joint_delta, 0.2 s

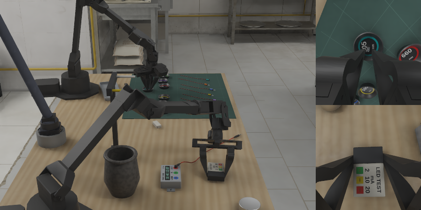R joints 30 52 54 -24 98 -47, 520 -302 12, -13 -55 -83, -98 20 2, 49. L joints 12 11 119 -4 53 -48, 391 411 16, -3 7 -100, 89 46 0, 13. Camera 226 -1339 720, 10 91 -41, 99 -12 -1

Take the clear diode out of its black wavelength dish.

R500500500500500500490 L500500500501502500487
